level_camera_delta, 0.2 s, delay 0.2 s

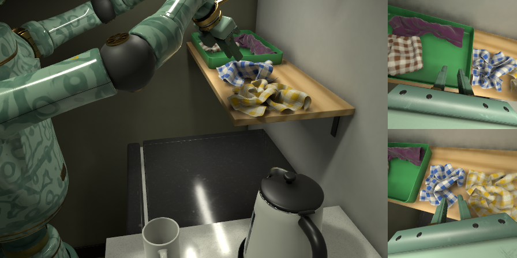R 102 245 847, 52 78 35, 55 0 -83, 25. L 68 228 1072, 60 79 9, 15 -1 -99, 25. Base. Camera 679, -1 48 87, 100 1 0

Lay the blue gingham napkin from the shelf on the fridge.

R503515497498482504501 L498519429500507502496 B500500500
